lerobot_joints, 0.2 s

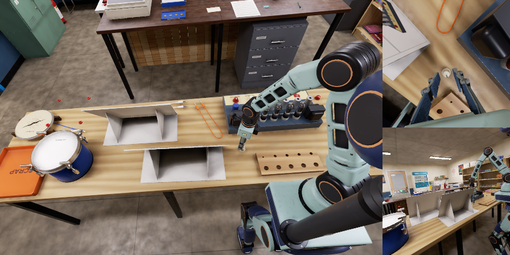R joints -24 26 9 128 -10 26 -20, 349 202 59, 1 0 -100, 88 -48 1, 40. Torso joints 392. Base. Camera -153 432 945, 57 2 -82, -5 -100 -6
{"j1.pos": -24.2, "j2.pos": 26.1, "j3.pos": 9.5, "j4.pos": 127.6, "j5.pos": -10.3, "j6.pos": 26.4, "j7.pos": -19.6, "grip.pos": 29, "t1.pos": 392.4, "forward.pos": 0.0, "left.pos": 0.0, "turn_left.pos": 0.0}

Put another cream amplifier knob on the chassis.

{"j1.pos": -24.1, "j2.pos": 26.5, "j3.pos": 9.3, "j4.pos": 127.9, "j5.pos": -10.4, "j6.pos": 25.8, "j7.pos": -19.6, "grip.pos": 29, "t1.pos": 392.3, "forward.pos": 0.1, "left.pos": -0.1, "turn_left.pos": 0.0}
